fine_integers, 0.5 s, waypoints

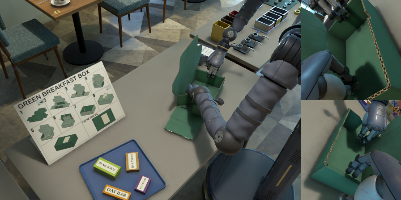R 410 -120 74, 8 5 -100, 1 100 5, 39, tips 15 21 124, 25 74 125, 6 76 125, -10 40 57, -22 40 54. L 420 92 41, 29 0 -96, -34 94 -10, 0, tips 11 -44 122, 21 -41 122, 5 -55 127, -10 -43 56, -22 -42 50. Base. Camera 37 1020 1071, 39 -57 -72, -82 -57 0
40999,-12012,7378,209,30579,766,3923,1516,2079,12414,2468,7447,12465,587,7559,12452,-954,4045,5747,-2179,3970,5420,41963,9209,4083,-5101,28082,-780,0,1104,-4383,12237,2119,-4096,12207,547,-5511,12721,-989,-4344,5596,-2183,-4172,5046,0,0,0

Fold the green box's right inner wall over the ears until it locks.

41338,-7875,10296,-3096,29328,899,4637,1535,1620,12403,2348,7783,12558,635,7786,12545,-952,4017,6542,-2141,3894,5945,41632,10692,7916,-2163,28823,-316,411,1168,-3392,12327,2236,-5300,12365,413,-6344,12663,-992,-4243,5741,-2165,-4124,5199,-7,0,5
